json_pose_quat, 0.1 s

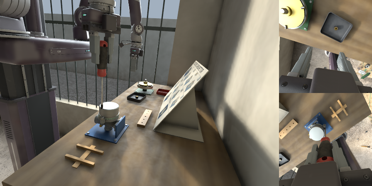R 334 -128 274, 0 0 -100, -48 -88 0, 32. L 293 329 182, 0 0 -100, 14 -99 0, 60. Base. Camera 558 -514 325, -24 92 -32, 96 28 9
{"right": {"position": [0.334, -0.128, 0.274], "rotation": [0.002, -0.969, 0.245, 0.003], "gripper": 0.032}, "left": {"position": [0.293, 0.329, 0.182], "rotation": [0.001, -0.997, -0.073, 0.001], "gripper": 0.060}, "base": [0.000, 0.000, 0.000]}

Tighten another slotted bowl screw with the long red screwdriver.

{"right": {"position": [0.335, -0.115, 0.286], "rotation": [0.001, -1.000, 0.021, 0.003], "gripper": 0.000}}
